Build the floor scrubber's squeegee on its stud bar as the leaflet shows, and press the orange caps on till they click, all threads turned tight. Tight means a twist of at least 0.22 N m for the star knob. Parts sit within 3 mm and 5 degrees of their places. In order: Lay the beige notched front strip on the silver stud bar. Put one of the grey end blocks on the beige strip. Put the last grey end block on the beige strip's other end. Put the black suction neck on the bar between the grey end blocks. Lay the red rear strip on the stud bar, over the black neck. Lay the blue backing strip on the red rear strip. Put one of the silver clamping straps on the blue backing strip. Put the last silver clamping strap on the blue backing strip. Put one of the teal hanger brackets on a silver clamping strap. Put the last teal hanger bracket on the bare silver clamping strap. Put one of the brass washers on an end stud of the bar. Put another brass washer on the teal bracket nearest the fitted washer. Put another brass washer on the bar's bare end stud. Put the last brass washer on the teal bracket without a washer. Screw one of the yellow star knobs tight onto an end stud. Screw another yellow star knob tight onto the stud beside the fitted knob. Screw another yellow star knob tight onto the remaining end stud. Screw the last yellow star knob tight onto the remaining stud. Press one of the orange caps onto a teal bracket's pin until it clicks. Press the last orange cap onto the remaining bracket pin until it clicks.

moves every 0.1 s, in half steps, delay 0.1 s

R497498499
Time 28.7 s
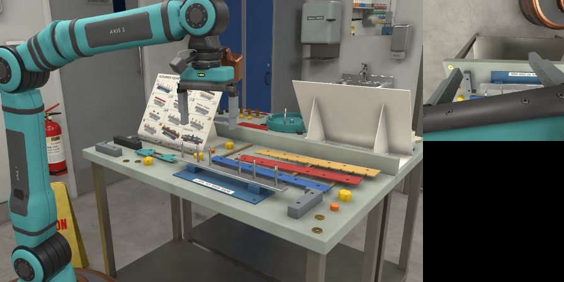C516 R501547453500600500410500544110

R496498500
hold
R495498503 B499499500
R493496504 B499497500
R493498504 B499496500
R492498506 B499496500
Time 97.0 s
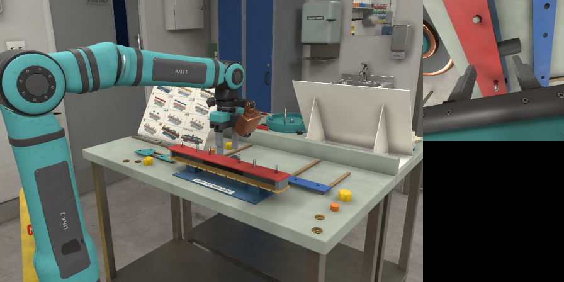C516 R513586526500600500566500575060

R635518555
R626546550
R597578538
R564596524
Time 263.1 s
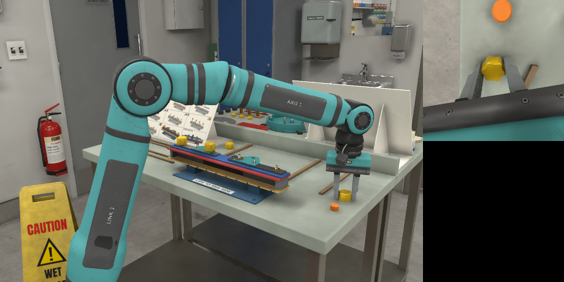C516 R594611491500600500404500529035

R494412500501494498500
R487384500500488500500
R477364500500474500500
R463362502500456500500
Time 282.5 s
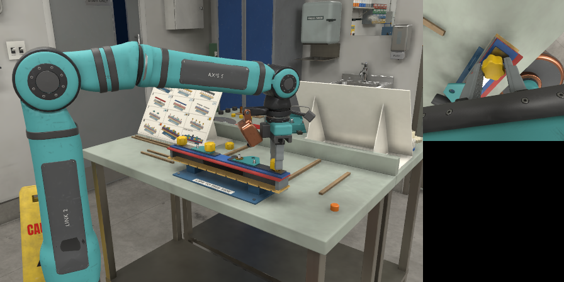C516 R547587495500600500507500400035

R498496498498644500500
R497496499500646500500
R497496499500648500500
R496496498500648500500
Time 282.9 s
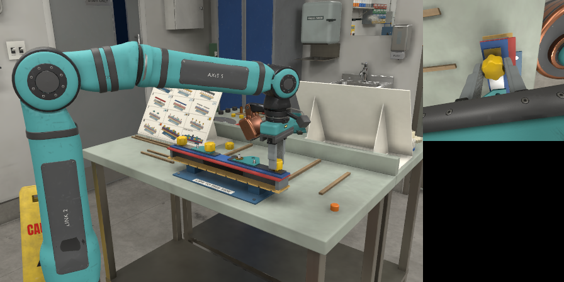C516 R547587495500600500434500425035

R497496498500648500500
R496496498499646502500
R496496499500646502500
R496496498500648500500
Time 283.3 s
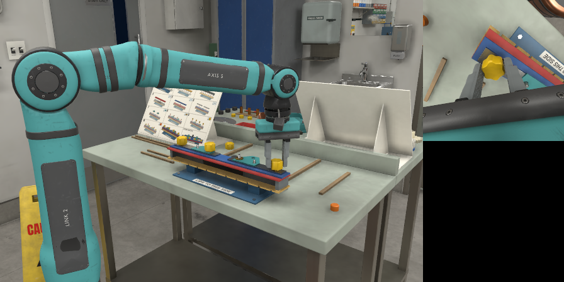C516 R547587495500600500400500498035

R496496499500648500500
R497496499500648500500
R497496500500648500500
R496496499500648500500
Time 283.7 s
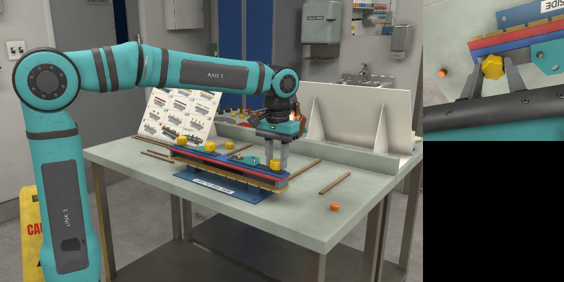C516 R547587495500600500432500573035

R497496498500648500500
R496496499500646500500
R496496500500646500500
R496496498500646500500
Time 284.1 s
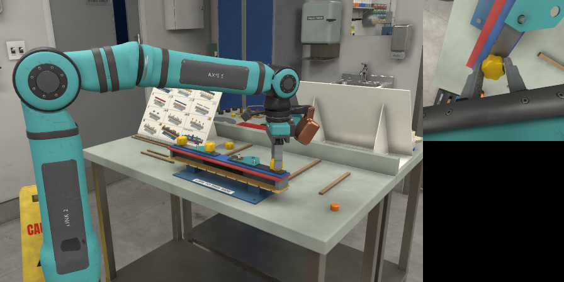C516 R547587495500600500509500600035

R496496499500648500500
R497496499500648500500
R497496500500648500500
R496496499500648500500
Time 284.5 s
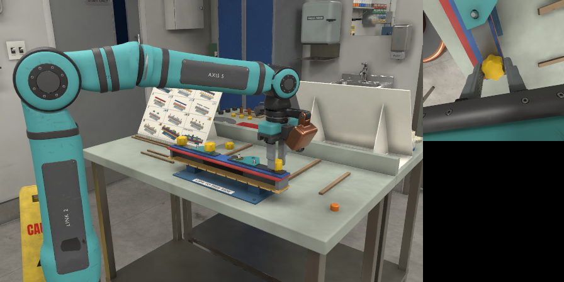C516 R547587495500600500580500561035

R496496498500648500500
R496496499500648500500
R496496500500646500500
R498496498500646500500
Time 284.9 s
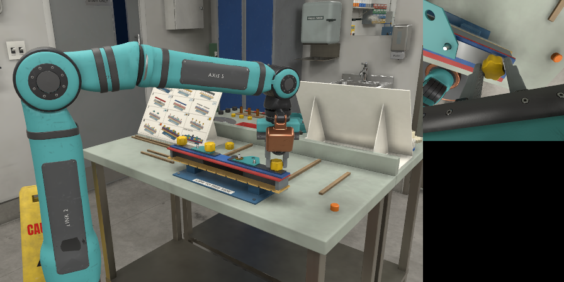C516 R547587495500600500600500492035

R497494499500622500500
R497494499500578500500
hold
hold
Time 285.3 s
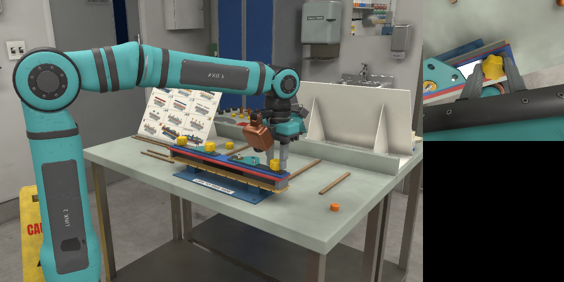C516 R547587495500600500562500422035

hold
hold
R497494500500500500510
hold
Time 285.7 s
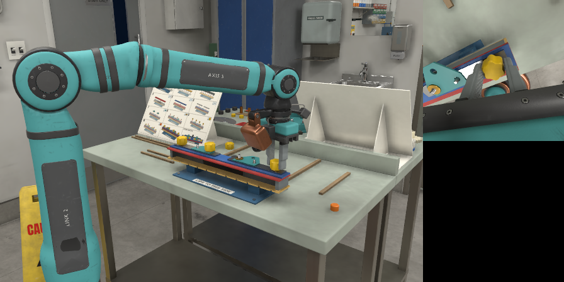C516 R547587495500600500559500419035

hold
hold
R497500498500494500500
R497498498500454500500
R497498498500410500500
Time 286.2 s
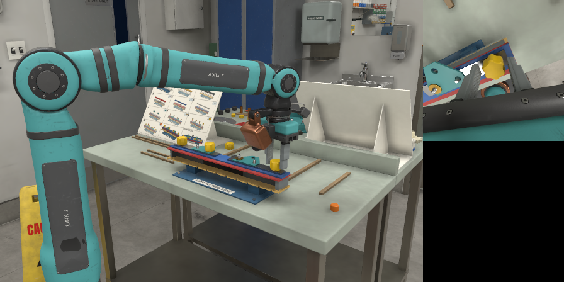C516 R547587495500600500559501419045

R498498499501374498500
R499498499501358499500
R497498499499354498500
R497496499499352498500
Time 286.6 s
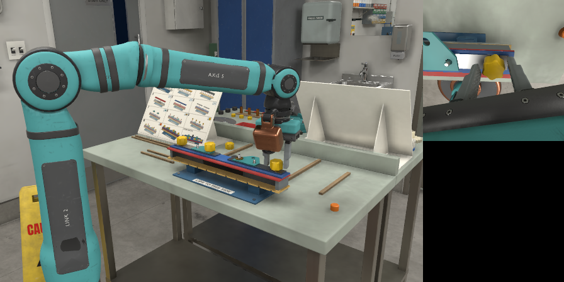C516 R547587495499600501594501466045

R496498501500352498500
R498498500500352500500
R498498499500354500500
R498496499500354500500
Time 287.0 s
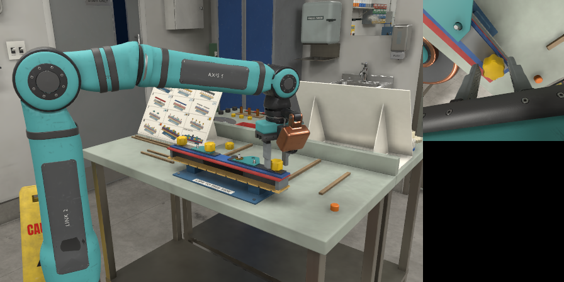C516 R546587495500600500593500538045

R497496497500354500500
R496496498502352499500
R497498499502352499500
R498498499502354500500
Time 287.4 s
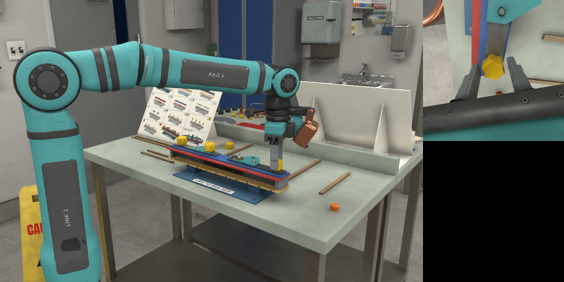C516 R547587495500600500525501597045

R498498500500354500500
R498498500500354500500
R498498499500352500500
R497496498500352500500
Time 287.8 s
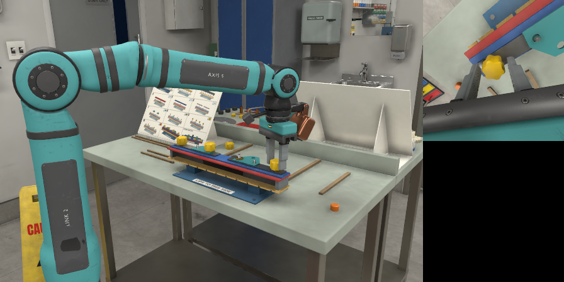C516 R547587495500600500445500583045

R497496497500352500500
R497496499500354500500
R497498499500354500500
R498498500500354500500
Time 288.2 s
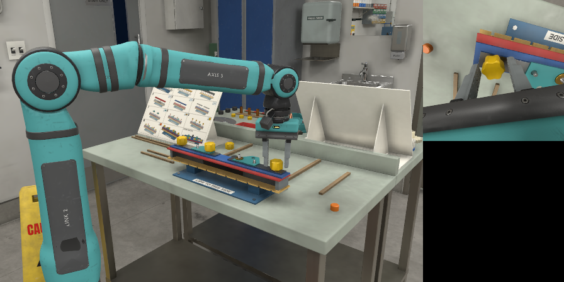C516 R546587495500600499403500525045

R498498500500352500500
R498498499500352500500
R498498499499354502500
R498496499499354502500
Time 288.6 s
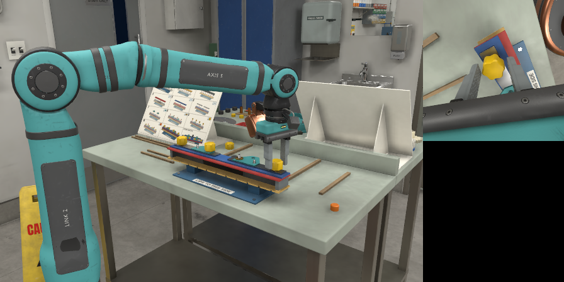C516 R547587495501600500423500437045

R497496500500354500500
R497496499500360500500
R496498499500398500500
hold
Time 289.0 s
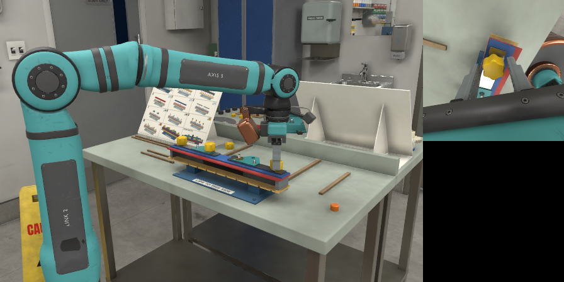C516 R547587495500600500494500400045

R498498500
R498498500500496500460
R498496500500500500460
R498498500500500500464
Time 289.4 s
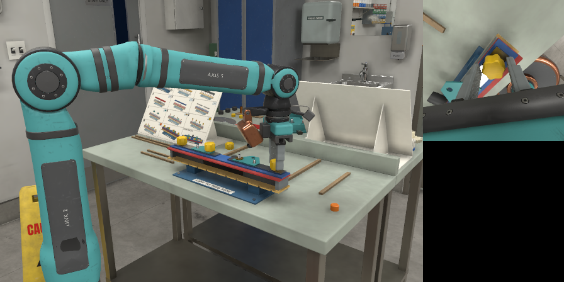C516 R547587495500600500519500402036

hold
R498498500500508500500
R498498500500546500500
R498498500500592500500
R498498500500626500500
